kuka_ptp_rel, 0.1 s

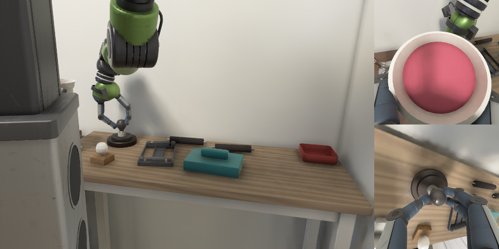R joints -10 22 68 20 -86 100, 593 -145 75, 0 -34 -94, -2 -94 34, 26, tips 0 -21 145, 12 22 146, -12 23 147. L joints -5 -2 102 58 -91 43, 527 28 173, 55 -48 -69, -65 -76 1, 81, tips 0 50 145, 12 -46 147, -12 -50 146. Torso joints 799. Base. Camera -416 -183 369, 94 -19 -29, -19 -98 2

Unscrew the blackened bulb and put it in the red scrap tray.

R: PTP_REL {A1 0.00, A2 -0.01, A3 -0.24, A4 0.03, A5 0.03, A6 -0.54}
R: GRIP(11.4)
L: GRIP(66.4)
